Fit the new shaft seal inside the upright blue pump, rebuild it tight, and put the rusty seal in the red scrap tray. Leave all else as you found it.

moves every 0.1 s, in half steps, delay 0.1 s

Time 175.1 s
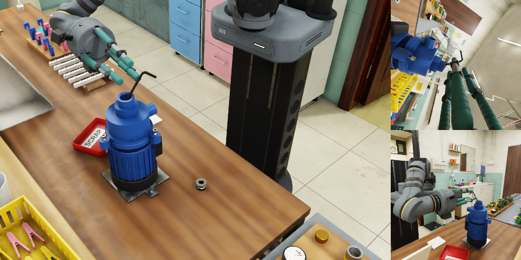C540 R465619436561500421574465558034e468584498

R502500496500500500500
hold
hold
hold
R507500489
R515500477501500502500
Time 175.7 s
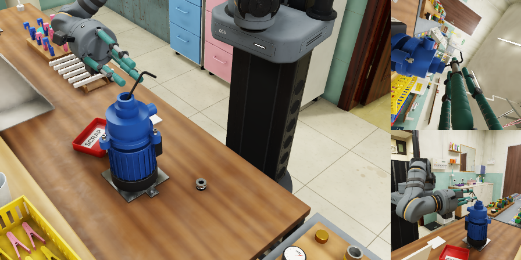C540 R466619435561499421574465558034e469585497

R519500473
R516500479
R509500488
hold
hold
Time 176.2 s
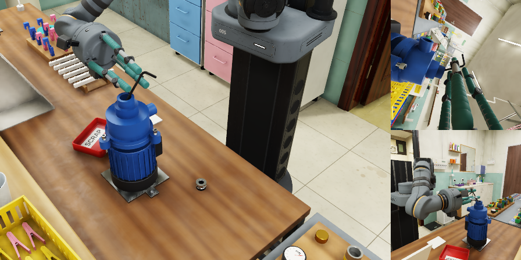C540 R469619430561500421574465558034e471584495

R501500502500500500466
hold
R500500500
hold
hold
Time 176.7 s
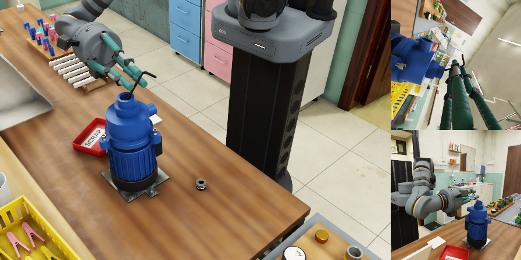C540 R470619430561500421574465558014e472584495

hold
hold
hold
hold
hold
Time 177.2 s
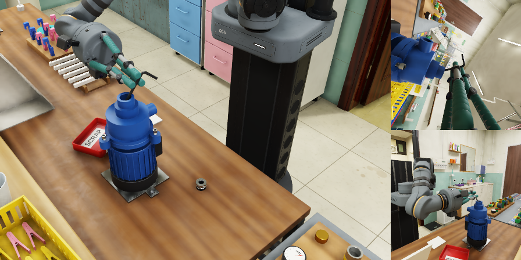C540 R470619430561500421574465558011e472584495

hold
hold
R513480511
R526460520
R533448525
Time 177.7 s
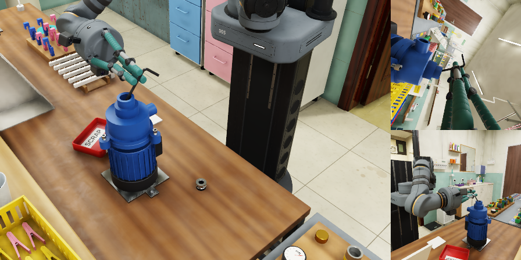C540 R472614432561500421575465557010e475579496

R533448525500498504500
R534466526501494532500
R536486530500492563500
R536502532500486579500
R533512532501480583500e579442507
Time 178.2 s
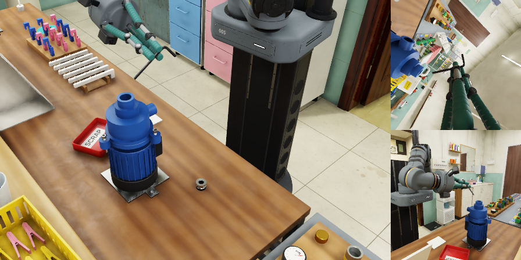C540 R482607440559525423579497561010e490561500

R529518529504474581500e580448501
R529520529505468579500e583450499
R529522529506462578500
R528524532510456576500
R528534532514452571500
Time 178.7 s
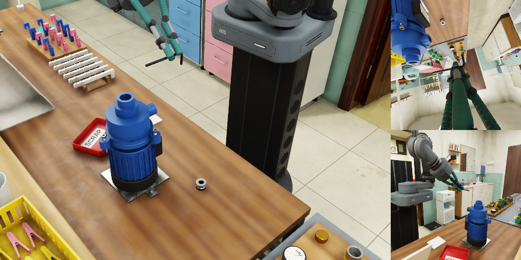C540 R490613449544569443538543582010e513548501

R528546532515448565500
R528564532520444560500
R527580533521444555500
R522592529522450545500
R519598524521456536500
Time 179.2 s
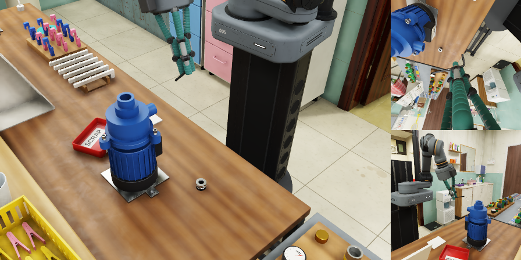C540 R497633458521594474470531590010e532543500

R517602520519462528500e518506480
R516604519517466525500e508510474
R513602518518468522500e499516468
R515600517518468519500
R513594513515474514500
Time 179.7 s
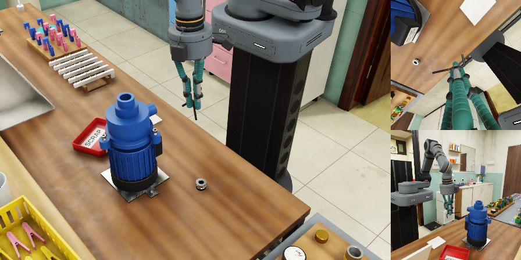C540 R501661463504600496436506577010e534548492

R509588511511482510500e479536461
R504574507
R501560502501498502500
R500542500
R500526500498500501520
